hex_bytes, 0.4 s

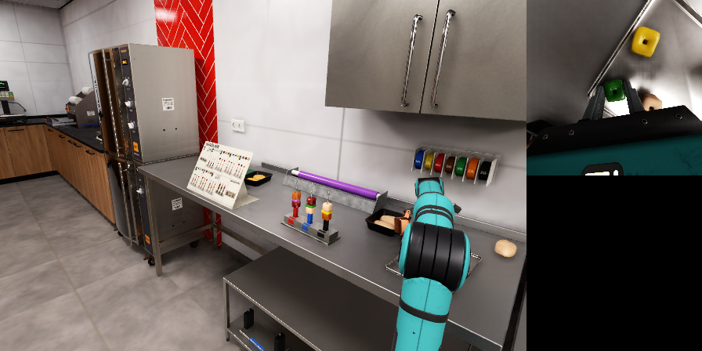R 666 584 996, 24 97 -1, -4 0 -100, 34. Base. Camera 602, 0 31 95, 100 -1 0

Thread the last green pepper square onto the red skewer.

7C57FA6478238027CEBF3800800800
